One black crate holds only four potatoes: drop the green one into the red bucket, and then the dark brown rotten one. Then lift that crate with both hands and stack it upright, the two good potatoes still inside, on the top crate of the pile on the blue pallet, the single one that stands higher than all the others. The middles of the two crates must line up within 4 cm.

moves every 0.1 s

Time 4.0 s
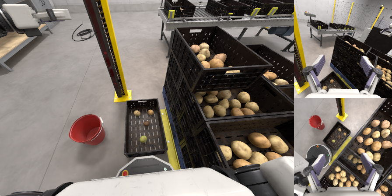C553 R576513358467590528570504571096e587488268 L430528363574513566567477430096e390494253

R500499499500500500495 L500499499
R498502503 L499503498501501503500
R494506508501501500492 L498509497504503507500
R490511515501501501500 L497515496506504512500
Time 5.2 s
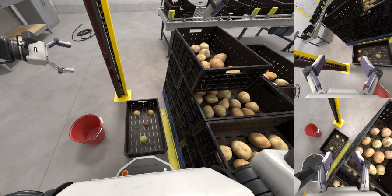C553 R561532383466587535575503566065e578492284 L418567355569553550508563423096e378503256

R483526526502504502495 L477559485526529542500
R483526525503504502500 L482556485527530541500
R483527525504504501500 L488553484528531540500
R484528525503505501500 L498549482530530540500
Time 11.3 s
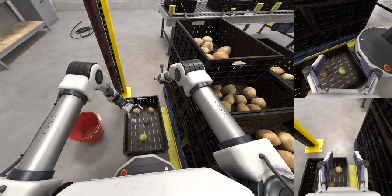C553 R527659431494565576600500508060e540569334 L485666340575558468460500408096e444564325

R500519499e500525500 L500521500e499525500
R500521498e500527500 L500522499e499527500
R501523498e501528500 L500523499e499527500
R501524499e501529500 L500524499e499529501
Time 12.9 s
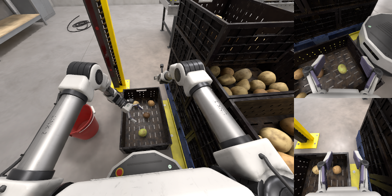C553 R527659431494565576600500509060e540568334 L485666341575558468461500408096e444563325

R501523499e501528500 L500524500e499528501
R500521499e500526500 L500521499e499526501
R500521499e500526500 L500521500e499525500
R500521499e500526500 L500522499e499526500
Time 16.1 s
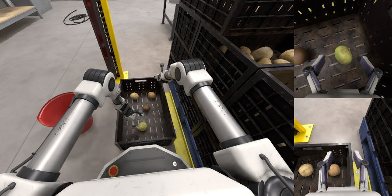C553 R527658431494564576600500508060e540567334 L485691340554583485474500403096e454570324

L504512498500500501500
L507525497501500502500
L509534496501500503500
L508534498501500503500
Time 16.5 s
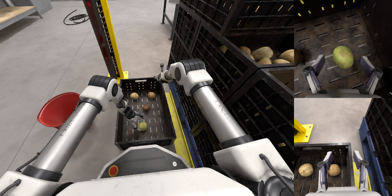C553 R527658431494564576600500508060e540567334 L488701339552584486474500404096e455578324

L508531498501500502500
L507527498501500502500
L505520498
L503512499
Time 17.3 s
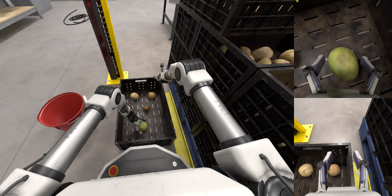C553 R527658431494564576600500508060e540567334 L490712338550586486473500404096e456590322

L500499500501500500460
L500499500500500500460
L500499500500500500460
L501499500500500500490
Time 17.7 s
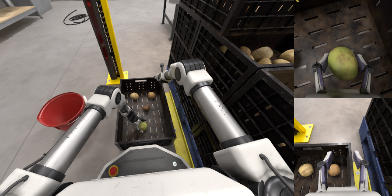C553 R527658431494564576600500508060e540567334 L490712338550586486473500404074e456590322

L501499499500500500490
L500499499500500500490
hold
L500499500
hold
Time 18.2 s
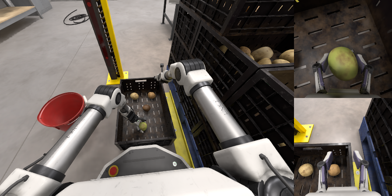C553 R527658431494564576600500508060e540567334 L490712338550586486473500404074e456590322

hold
hold
L497483503500498500500
L493465507500494499500
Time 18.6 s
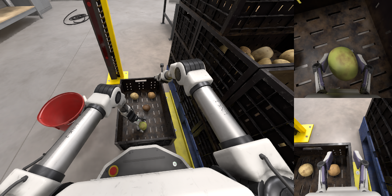C553 R527658431494565576600500508060e540567334 L490708339550586488475500403074e456588322

L485448513499488499500
L478442517498483498500
L472440521498478497500
L469441522499474495500
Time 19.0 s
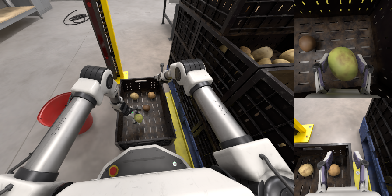C553 R527658431494565576600500509060e540567334 L481686346554584500501499400074e453567324

L467443522499472494500
L466443521500471493500
L464443521500470493500
L462445519501470492500
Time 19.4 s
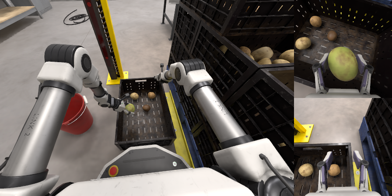C553 R527658431494565576600500509060e540567334 L467664355557579523541497409074e441547322

L459447517501470491500
L456448514502470490500
L452452512502471491500
L448458511502473491500
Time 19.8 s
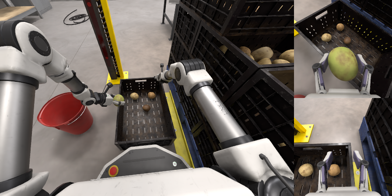C553 R527658431494564576600500509060e540567334 L451646360554571545570492429074e422531315

L441469512503478493500
L436480513503483495500
L433490513504488498500
L432495512505491500500
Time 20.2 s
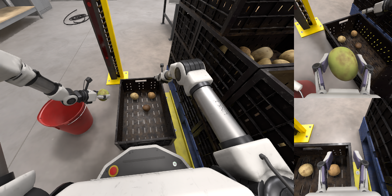C553 R527658431494564576600500508060e540567334 L424637366546564561585488449074e396528304

L431498510506492501500
L430499507505492501500
L429500502505491501500
L430501498505490501500
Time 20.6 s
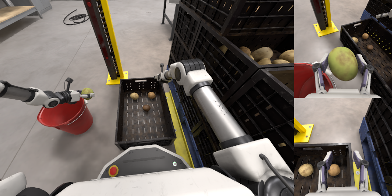C553 R527658431494564576600499508060e540567334 L397637368539559570590491458074e373535291

L430504494504490501500
L431508490503490501500
L432513486502490502500
L436518482501490503500
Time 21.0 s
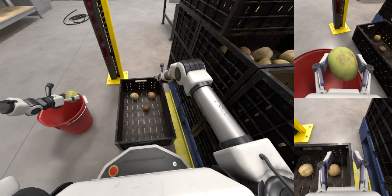C553 R527658431494564576600499508060e541567334 L370641364529556577595493470074e358545277

L440525479499491505500
L448530478496493506500
L463531482494496507500
L479526488494499506500
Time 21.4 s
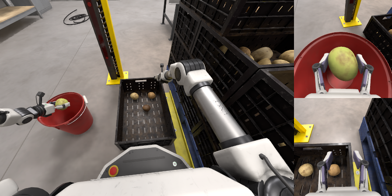C553 R527658431494565576600499508060e541567334 L352652357519561577597498477074e351554270

L491516494495500505500
hold
hold
hold
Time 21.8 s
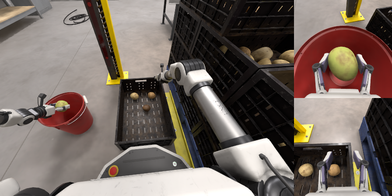C553 R527658431494565576600500508060e541567334 L351655356518564574597500477074e352555272

L500499500500500500522
hold
hold
hold
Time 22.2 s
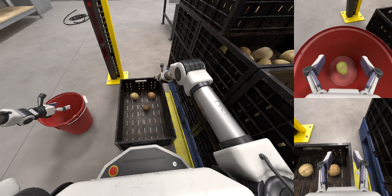C553 R527658431494564576600500508060e541567334 L351656356518564574597500477096e352555272

L500499499
hold
L504490502502500499500
L511476506506500496500
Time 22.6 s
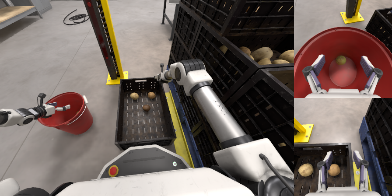C553 R527658431494565576600499508060e541567334 L352654357518563575597499477096e352555272

L526467513507503496500
L543468519505508497500
L557478522501513500500
L564488522499515502500
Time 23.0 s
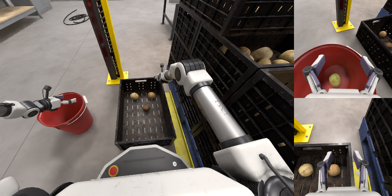C553 R527658431494565576600500508060e541567334 L369643364529559576594498466096e356548275

L568498519497516503500
L569504517497516503500
L568509514497516502500
L568511513497515501500
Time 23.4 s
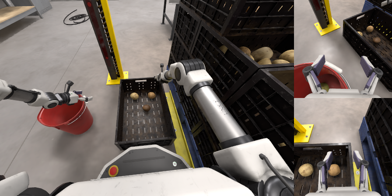C553 R527658431494565576600500508060e540567334 L396645371541563565585500447096e372542294

L568513513497513500500
L569514513498512499500
L568516512499511498500
L567517512499510498500
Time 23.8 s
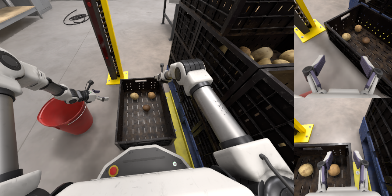C553 R527658431494564576600499508060e540567334 L423651376551565556575497434096e394543311

L567520512500508498500
L565522512500507499500
L564525511501506499500
L563527510501505500500
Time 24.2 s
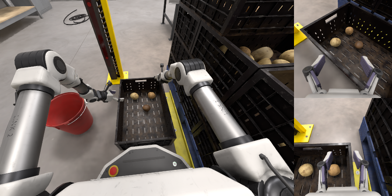C553 R527658431494565576600500508060e540567334 L445659380556565551569496428096e418551322

L562531509501504501500
L561532507501504501500
L561534505502503501500
L560535502502502501500
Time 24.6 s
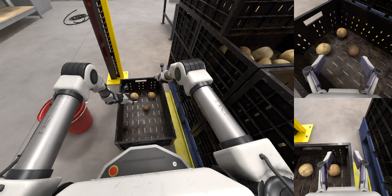C553 R527658431494565576600500508060e540567334 L472674383558565548565498424096e438564326

L558537499502501501500
L554540497501501501500
L544539495
L529534495
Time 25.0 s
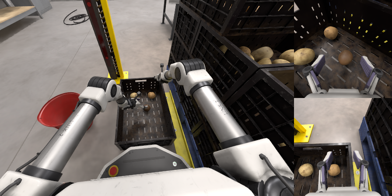C553 R527658431494565576600500508060e540567334 L492689382558566548564500423096e453580324

L515524496501500500500
hold
L501502500
hold
hold
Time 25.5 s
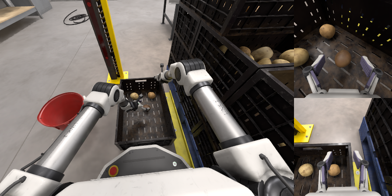C553 R527658431494564576600500508060e540567334 L494694381558566548564500423096e455586323

L503511502
L507522505
L509531507
L508529508
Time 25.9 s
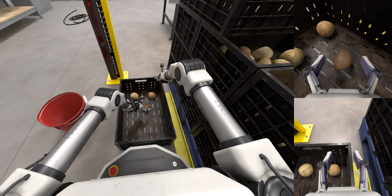C553 R527658431494565576600500508060e540567334 L496700382558566548564500423096e455596322

L508527507
L507522506
L505516504
L503510502
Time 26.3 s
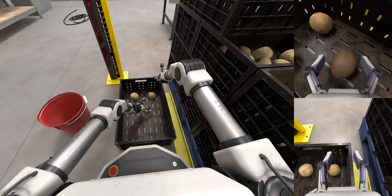C553 R527658431494564576600500508060e540567334 L499711385558566548564500423096e454610317

L501504501
hold
hold
L500498499500500500460
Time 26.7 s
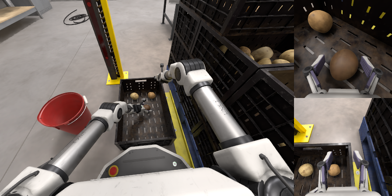C553 R527658431494564576600500508060e540567334 L500713386558566548564500423096e454613316

L501499499500500500460
L501499499500500500460
L500499499500500500460
L499499499500500500490
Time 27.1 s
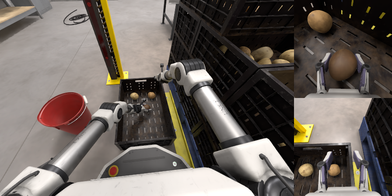C553 R527658431494564576600500508060e540567334 L500713386558566548564500423066e454613316

L499499499501500500490
L500499499501500500490
hold
hold
hold
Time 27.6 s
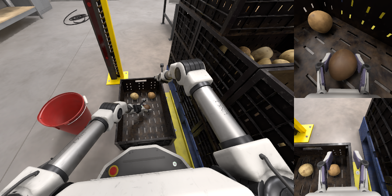C553 R527658431494564576600500508060e540567334 L500713386558565548564500423066e454613316

hold
L500481501500500499500
L499462503
L493443506500499498500
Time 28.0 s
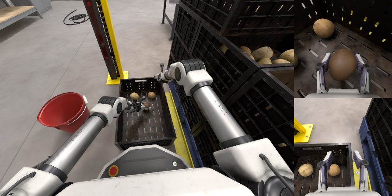C553 R527658431494564576600500508060e540567334 L500704387558565549564500423066e455605319

L485437505500497498500
L474434506500495498500
L466436505501494498500
L458442504501493498500
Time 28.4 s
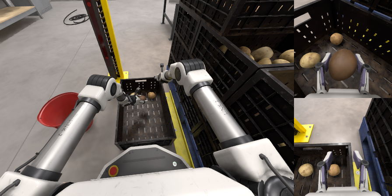C553 R527658431494565576600500509060e540567334 L491682389557563553569499428066e454577324

L453446503501493499500
L448451501501493500500
L444456498501494501500
L441462494500494501500
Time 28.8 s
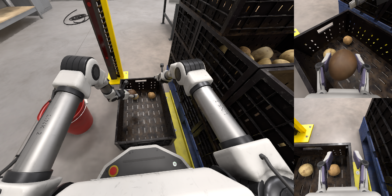C553 R527658431494565576600500509060e540567334 L468661389551562560576500435066e443557324

L439465492499494502500
L437468489499495501500
L436471487499495501500
L435474486499495500500
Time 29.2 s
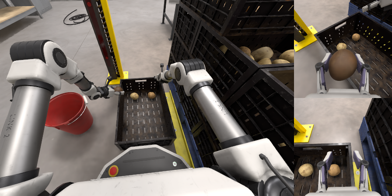C553 R527658431494564576600500509060e540567334 L446650385546563562580501440066e423543320

L435475486499495499500
L434477485500496498500
L433479485501495498500
L433482485502494498500
